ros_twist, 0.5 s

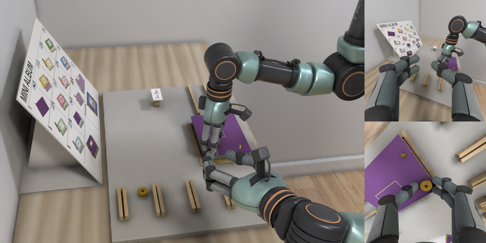R 409 -222 861, 0 0 -100, 54 84 0, 27, tips 0 -22 145, 12 22 146, -12 21 146. L 474 41 1045, 28 -94 -20, -96 -29 0, 23, tips 0 21 145, 12 -20 146, -12 -19 146. Base. Camera 669 601 1554, -17 -79 -59, -98 19 3

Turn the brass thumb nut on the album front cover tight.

right_twist: {linear: {x: 0.004, y: 0.000, z: -0.001}, angular: {x: 0.00, y: 0.00, z: 2.11}}
right_gripper: {position: 0.027}
right_thumb: {thumb_x: 0.000, thumb_y: 0.000, thumb_z: 0.000}
right_index: {index_x: 0.000, index_y: 0.000, index_z: 0.000}
right_middle: {middle_x: 0.000, middle_y: 0.000, middle_z: 0.000}
left_twist: {linear: {x: 0.000, y: 0.000, z: 0.000}, angular: {x: 0.00, y: 0.00, z: 0.00}}
left_gripper: {position: 0.023}
left_thumb: {thumb_x: 0.000, thumb_y: 0.000, thumb_z: 0.000}
left_index: {index_x: 0.000, index_y: 0.000, index_z: 0.000}
left_middle: {middle_x: 0.000, middle_y: 0.000, middle_z: 0.000}
cmd_vel: {linear: {x: 0.000, y: 0.000}, angular: {z: 0.000}}
